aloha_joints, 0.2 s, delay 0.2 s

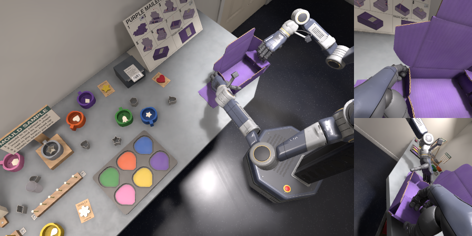R joints 40 29 -41 94 63 -90 -59, 470 -118 85, 9 18 -98, 26 95 19, 32, tips 15 23 124, 21 70 125, 4 71 125, -13 70 121, -27 73 110. L joints 48 62 -95 71 105 -38 16, 562 94 44, -23 -71 -66, -97 15 18, 96, tips 18 29 113, 21 -123 113, 4 -121 116, -12 -117 116, -28 -113 96. Torso joints 573. Base. Camera 360 817 1183, 23 -33 -92, -81 -59 1
[0.832, 1.078, -1.658, 1.237, 1.825, -0.666, 0.280, 1.00, 0.018, 0.029, 0.113, 0.021, -0.123, 0.113, 0.004, -0.121, 0.116, -0.012, -0.117, 0.116, -0.028, -0.113, 0.096, 0.697, 0.505, -0.724, 1.642, 1.107, -1.570, -1.024, 0.33, 0.015, 0.023, 0.124, 0.021, 0.070, 0.125, 0.004, 0.071, 0.125, -0.013, 0.070, 0.121, -0.027, 0.073, 0.110, 0.573, 0.000, 0.000, 0.000]

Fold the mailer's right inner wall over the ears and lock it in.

[0.833, 1.072, -1.657, 1.235, 1.826, -0.665, 0.272, 1.00, 0.016, 0.028, 0.114, 0.021, -0.120, 0.115, 0.004, -0.121, 0.116, -0.013, -0.117, 0.116, -0.028, -0.114, 0.095, 0.782, 0.366, -0.632, 1.554, 1.293, -1.477, -1.331, 0.33, 0.015, 0.024, 0.124, 0.021, 0.070, 0.125, 0.004, 0.070, 0.125, -0.013, 0.070, 0.121, -0.027, 0.072, 0.110, 0.572, 0.000, 0.000, 0.000]
